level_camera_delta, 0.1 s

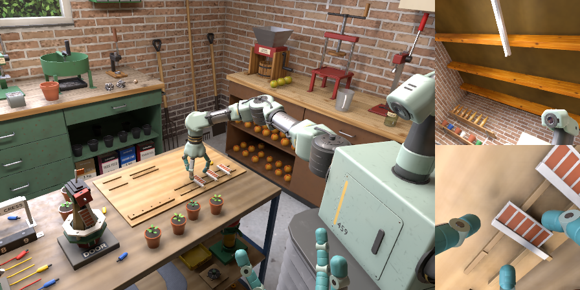R -61 752 1133, 0 100 0, 77 0 -64, 67, tips 0 -38 147, 39 22 147, -36 21 147. L 134 338 314, -21 -82 53, 29 -57 -77, 142, tips 0 82 147, 71 -41 147, -71 -41 147. Base. Camera 813, 2 48 88, 100 -5 0

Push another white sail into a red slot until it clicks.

R500500500500500500486t500506500i498499500m511493499 L500500500500500500500 B500500500
